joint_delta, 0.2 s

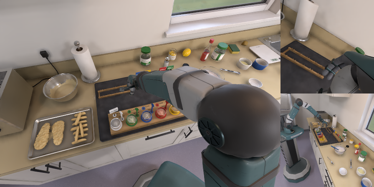R joints -64 27 107 8 19, 299 543 147, -15 13 -98, 66 76 0, 32, tips 15 23 124, 23 71 126, 7 70 125. Torso joints 707. Base. Head 40 55. Camera -5 220 738, 44 37 -82, 64 -77 0

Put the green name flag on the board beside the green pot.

R553526458514494500t500500500i500500500m500501500 B500500500
